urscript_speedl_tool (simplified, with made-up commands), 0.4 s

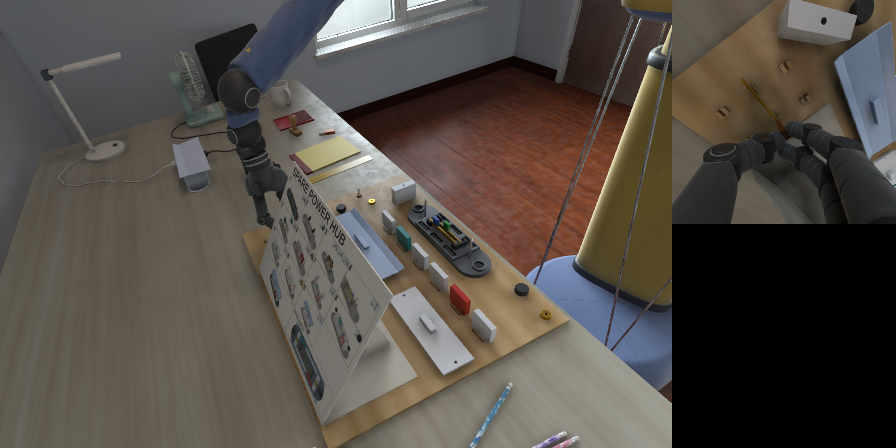R -211 638 737, 19 95 -25, 95 -24 -21, 0, tips 0 -9 175, 15 11 178, -15 3 175. Camera 707, -9 65 76, 99 13 0

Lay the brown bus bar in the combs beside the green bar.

speedl(in_tool([0.070, 0.198, -0.068, -0.01, -0.02, 0.00]), a=5)
rq_move(255)
set_thumb([0.000, 0.000, 0.000])
set_index([0.000, 0.000, 0.000])
set_middle([0.000, 0.000, 0.000])
